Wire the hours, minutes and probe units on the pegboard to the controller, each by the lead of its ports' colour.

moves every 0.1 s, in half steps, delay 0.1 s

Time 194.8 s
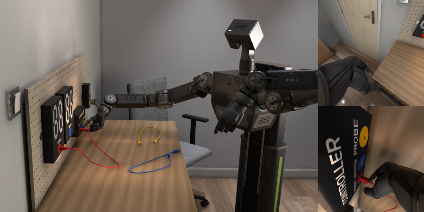C514 R413633685453503412498600504009t512525604i512556606m505536563r492533555l482533550e509606733 L555588548468584545549474583013t512479604i513443605m506464562r492466555l482468550e655543540

Ri502492499
hold
Ri502492498
Ri502491498
hold
R488496493t500497500i502495498
R500496492
R508496493
R508496495i502495499
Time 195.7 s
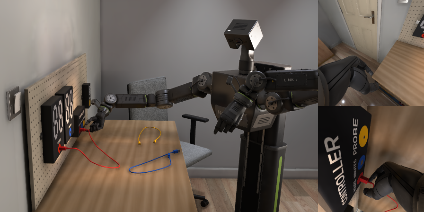C514 R413633685453503412498600504011t512523604i512556605m505536563r492533555l482533550e509606733 L554588548468584545549474583013t512479604i513443605m506464562r492466555l482468550e655543540

R508494498
R508494500i500498500
R508494504i500498500
R509496509
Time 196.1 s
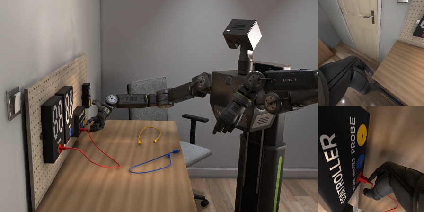C514 R414633685452502412497600504011t512522604i514554605m505536563r492533555l482533550e511606735 L554588548468584545549474583013t512479604i513443605m506464562r492466555l482468550e655543540

R511496517i499499500
R515498525i499500500
R526496530500498500500i499503500e518482529
R542488531502494500500i499503500e529470544
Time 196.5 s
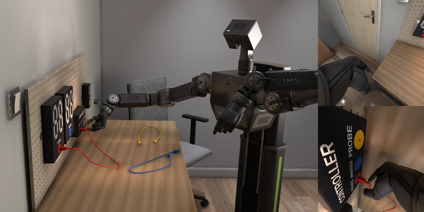C514 R416633688452501412497600503010t512522604i513554605m505536563r492533555l482533550e512605737 L554588548468584545549474583013t512479604i513443605m506464562r492466555l482468550e655543540

R554482527506484500500e529468544
R557482520512472503500i500502500
R555484513516462503500
R552486507518458505500
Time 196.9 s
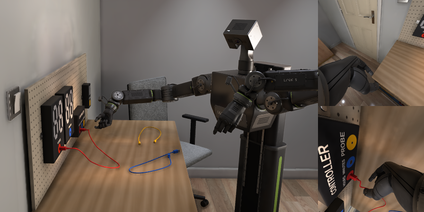C514 R425631692461505408495600507012t512522604i513556605m505536563r492533555l482533550e517601745 L554588548468584545549474583013t512479604i513443605m506464562r492466555l482468550e655543540

R548486503518456505500
R546488501518456507500
R544488499518456507500e490472503
R544490497515454509500e492454507
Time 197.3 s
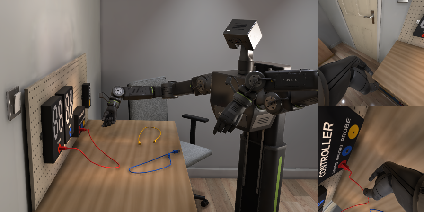C514 R433629693486514402489598516012t512522604i513557605m505536563r492533555l482533550e517597746 L554588548468584545549474583013t512479604i513443605m506464562r492466555l482468550e655543540

R542490495515454509500e490442507
R542492495515456511500e490452505
R540492494515456511500e494468502
R541492492513456513500e492476500
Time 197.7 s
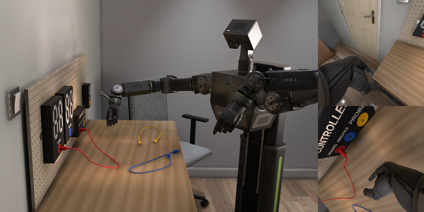C514 R441628692511524403478595521012t512522604i513557605m505536563r492533555l482533550e516589748 L554588548468584545549474583013t512479604i513443605m506464562r492466555l482468550e655543540

R541492490511456513500e496466502
R541494488511456515500e496468502
R541494488511456515500
R539494486509456517500
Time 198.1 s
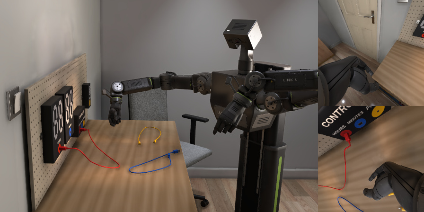C514 R448628690533532411465591520012t512522604i513557605m505536563r492533555l482533550e515583748 L554588548468584545549474583013t512479604i513443605m506464562r492466555l482468550e655543540

R539494486507458516500
R539496486507458516500
R541496486507456518500
R539496484505456518500e502488502
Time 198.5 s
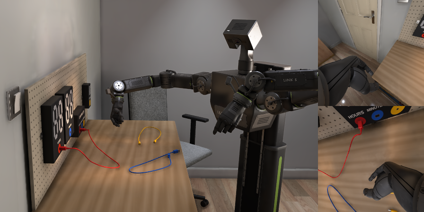C514 R455627688551541424451586514012t512522604i513557605m505536563r492533555l482533550e515581748 L554588548468584545549474583013t512479604i513443605m506464562r492466555l482468550e655543540

R539496484503456518500e500484502
R539496484503458518500e502488504
R541498482501456518500e506496504
R541498482499456518500e504506502
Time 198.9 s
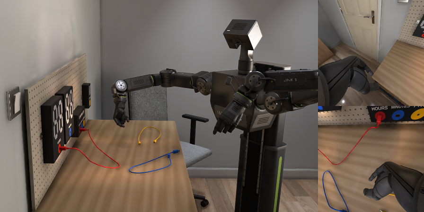C514 R462627686564549440440580501012t512522604i513557605m505536563r492533555l482533550e515579748 L554588548468584545549474583013t512479604i513443605m506464562r492466555l482468550e655543540

R539498482497456518500e504508502
R539498482497458518500e504510502
R539500482497458518500e502502502
R539500482495458518500e506502504
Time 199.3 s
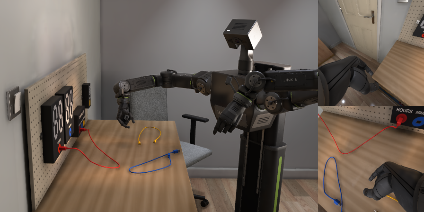C514 R468628684571555455434574486012t512522604i513557605m505536563r492533555l482533550e516581749 L554588548468584545549474583013t512479604i513443605m506464562r492466555l482468550e655543540

R539500482493456518500
R539500482491456517500
R539502482491456517500
R539502482491458515500
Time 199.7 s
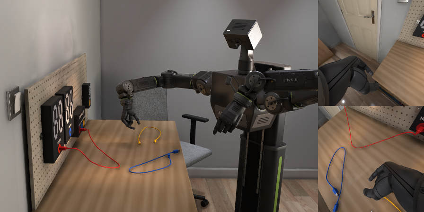C514 R475628681574562475433564463012t512522604i513557605m505536563r492533555l482533550e516582749 L554588548468584545549474583013t512479604i513443605m506464562r492466555l482468550e655543540

R539502482489458515500e500500500
R539502482487458513500e498490500
R539502482487456513500
R539504482485456513500
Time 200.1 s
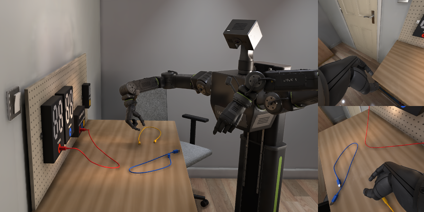C514 R482629678573568489440555443012t512522604i513557605m505536563r492533555l482533550e517582750 L554588548468584545549474583013t512479604i513443605m506464562r492466555l482468550e655543540

R539504482485458511500
R539504482483458511500
R539504482483458509500
R537506482483456509500
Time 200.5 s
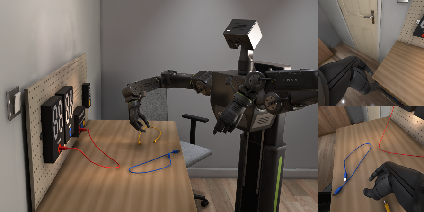C514 R488630675569573502454545424012t512522604i513557605m505536563r492533555l482533550e517581749 L554588548468584545549474583013t512479604i513443605m506464562r492466555l482468550e655543540

R539506482484456507500
R539508482482458507500
R539508482482458505500
R539510484482458503500
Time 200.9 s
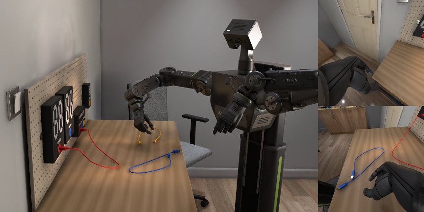C514 R494632672563576511474535410012t512522604i513557605m505536563r492533555l482533550e515577748 L554588548468584545549474583013t512479604i513443605m506464562r492466555l482468550e655543540

R537510484482458503500
R537510484480458501500
R537512482480458501500
R537512484480458499500
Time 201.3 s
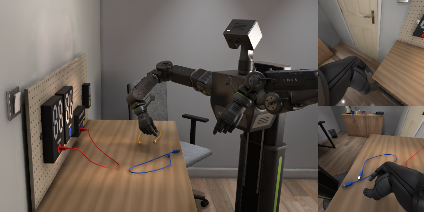C514 R501634670559579518498524403012t512522604i513557605m505536563r492533555l482533550e510569744 L554588548468584545549474583013t512479604i513443605m506464562r492466555l482468550e655543540

R531512488484464499500
R518506493
hold
hold
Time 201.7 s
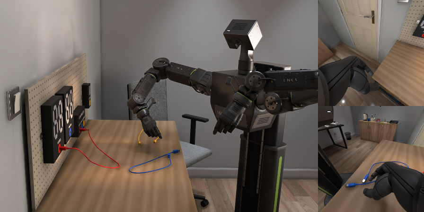C514 R505636668555580523516516403012t512522604i513557605m505536563r492533555l482533550e506565739 L554589548468584545549474583013t512479604i513443605m506464562r492466555l482468550e655543540

hold
R514506495494486498500
R527514490488470495500
R535520486482460493500
R535522486482458493500
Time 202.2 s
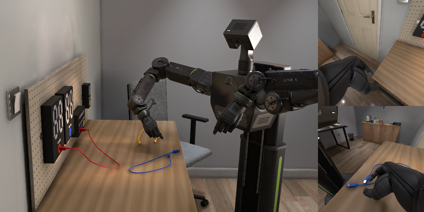C514 R507637667554580524524513404012t512522604i513557605m505536563r492533555l482533550e504564736 L554588548468584545549474583013t512479604i513443605m506464562r492466555l482468550e655543540

R533524488482462493500
R531526492486468493500
R526530494490480495500
R524534497496490498500
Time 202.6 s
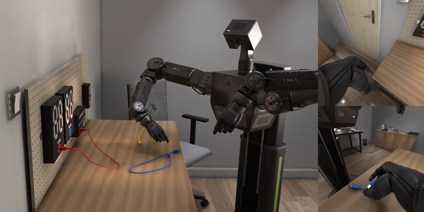C514 R512641665552581529546502411012t512522604i513557605m505536563r492533555l482533550e498564728 L554588548468584545549474583013t512479604i513443605m506464562r492466555l482468550e655543540

R518530499e487500477
R512520501e491494483
R506510502e495492488
R504506502
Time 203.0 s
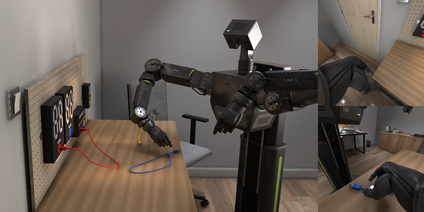C514 R515646664551581530550500414012t512522604i513557605m505536563r492533555l482533550e496565724 L554588548468584545549474583013t512479604i513443605m506464562r492466555l482468550e655543540

hold
hold
hold
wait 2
R508502504498492500500
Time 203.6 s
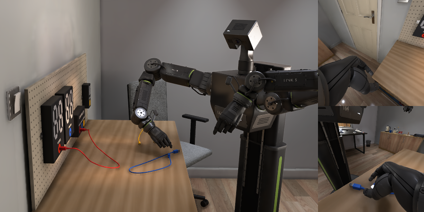C514 R516647665551581530550500413012t512522604i513557605m505536563r492533555l482533550e495564723 L554588548468584545549474583013t512479604i513443605m506464562r492466555l482468550e655543540

R516506507498486502500
R523512511498482502500
R529518514500484502500
R529524514500488500500e491502483
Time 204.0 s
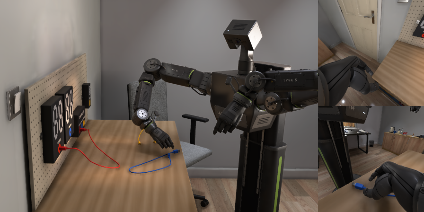C514 R518649666548581533557500418012t512522604i513557605m505536563r492533555l482533550e495564722 L554588548468584545549474583013t512479604i513443605m506464562r492466555l482468550e655543540

R527526514e491498481
R521526511e489492475
R515524509e490490473
R510518507e490490471
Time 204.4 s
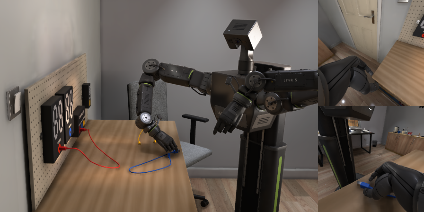C514 R522653668547581535560500420012t512522604i513557605m505536563r492533555l482533550e493564719 L554589548468584545549474583013t512479604i513443605m506464562r492466555l482468550e655543540

R506512504e493492482
R504506502e495496486
R504504502e497498490
Rl501499501
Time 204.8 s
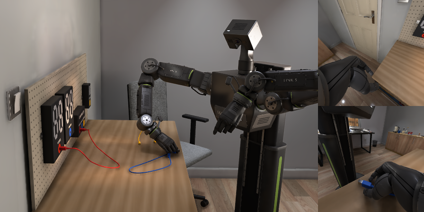C514 R523655668547581535560500420012t512522604i513557605m505536563r492533555l482533550e492563715 L554588548468584545549474583013t512479604i513443605m506464562r492466555l482468550e655543540

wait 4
Ri499501500
Rt500504500i499497500
hold
Rt500504500i500497500
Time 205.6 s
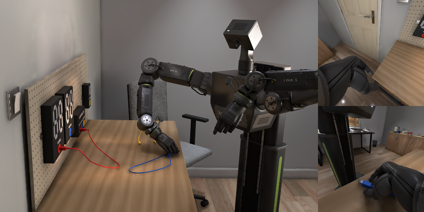C514 R523655668547582534560500420012t512522604i513557605m505536563r492533556l483532550e492563715 L554588548468584545549474583013t512479604i513443605m506464562r492466555l482468550e655543540

Rt500504500i500496500
hold
Rt500503500i500496500
Rt500504500i500496500
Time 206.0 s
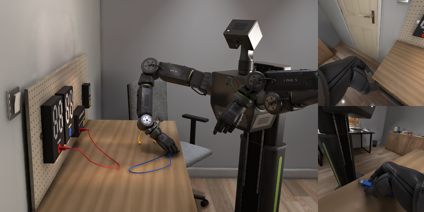C514 R523655668547582534560500420005t512527604i513553605m505536563r492533556l483532550e492563715 L554588548468584545549474583013t512479604i513443605m506464562r492466555l482468550e655543540

Ri500496500
Rt500501500i500499500
Rt501508497i501491497m500500499r500501499l500501499
Rt502516493i503484493m500500497r500500497l500500498
Rt502520491i503481491
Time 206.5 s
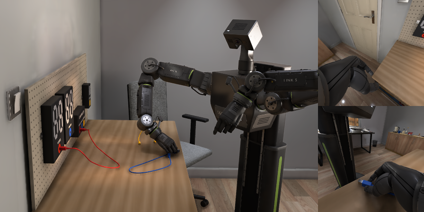C514 R523655668547582534560500420002t512529605i513551606m505536563r492533556l483532550e492563715 L554588548468584545549474583013t512479604i513443605m506464562r492466555l482468550e655543540

R502498502t502519492m500500497l500500498
R500494502i500482492m500500497r500500498l500500498
R502484502t506517493r500500498
R502474500t506507498i491495498m500500497r500500498l501500498
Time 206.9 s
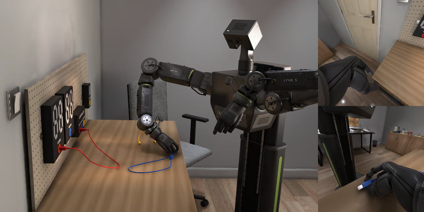C514 R523655669547581535560500420000t508535602i524544603m505536559r492533553l482533547e492562715 L554588548468584545549474583013t512479604i513443605m506464562r492466555l482468550e655543540

R502466500t507501501i491498499r500500498
R502462500t507502500i493495498m500500497r500500498l500501498
R502464502i498491497r500500498l500500498
R502468502t504509498m500500498r500501498l500500498
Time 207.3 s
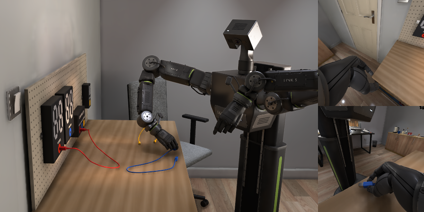C514 R523651668547581535560500420000t507532603i515550605m505536556r492533551l483533546e493559717 L554588548468584545549474583013t512479604i513443605m506464562r492466555l482468550e655543540

R502476502
R500482502t501510497i501491497m500501499l500501499
hold
Rt501509497m500501499r499501499
